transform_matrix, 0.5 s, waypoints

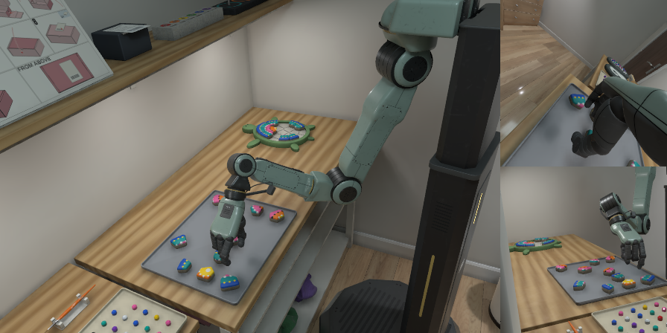R 336 483 61, 0 3 -100, -23 97 2, 40, tips 19 16 141, 19 97 142, 8 52 89, -14 48 79. Base. Camera -294 1056 893, 57 -62 -53, -77 -63 -9
matrix: -0.973 -0.230 0.000 0.336 -0.230 0.973 0.026 0.483 -0.006 0.025 -1.000 0.061; gripper: 0.040; thumb: 0.019 0.016 0.141; index: 0.019 0.097 0.142; middle: 0.008 0.052 0.089; ring: -0.014 0.048 0.079
base: 0.000 0.000 0.000

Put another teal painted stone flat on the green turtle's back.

matrix: -0.865 -0.501 -0.014 0.310 -0.502 0.865 0.027 0.553 -0.001 0.030 -1.000 0.049; index: 0.020 0.097 0.142; ring: -0.014 0.048 0.080
